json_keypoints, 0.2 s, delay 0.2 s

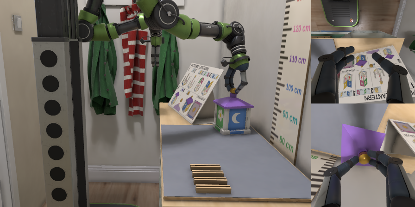R 607 17 199, -6 13 -99, -44 89 15, 19, tips 0 -17 143, 12 18 145, -12 19 146. L 272 304 280, 1 0 -100, 9 100 0, 41, tips 0 30 145, 12 -28 147, -12 -28 146. Base. Camera 277 -1116 395, 0 97 -23, 100 1 1
{"right": {"points": [614.0, 0.6, 317.3, 615.6, -0.5, 195.7, 598.7, 33.8, 201.4], "thumb": [0.0, -17.1, 143.5], "index": [11.5, 18.1, 145.5], "middle": [-11.5, 19.2, 145.7]}, "left": {"points": [270.6, 303.6, 399.9, 274.4, 334.0, 280.0, 268.7, 273.4, 279.9], "thumb": [0.0, 29.7, 145.2], "index": [11.5, -28.4, 146.6], "middle": [-11.5, -28.1, 146.5]}, "base": [0.0, 0.0, 0.000]}

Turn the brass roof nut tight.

{"right": {"points": [596.9, 4.3, 312.9, 599.3, 8.0, 192.4, 612.5, 27.9, 195.7], "thumb": [0.0, 5.4, 132.8], "index": [11.5, -1.5, 138.1], "middle": [-11.5, -1.9, 137.4]}, "left": {"points": [271.4, 304.2, 399.8, 275.2, 334.5, 279.8, 269.5, 274.0, 279.8], "thumb": [0.0, 29.0, 145.4], "index": [11.5, -28.9, 146.6], "middle": [-11.5, -28.2, 146.5]}, "base": [0.0, 0.0, 0.001]}
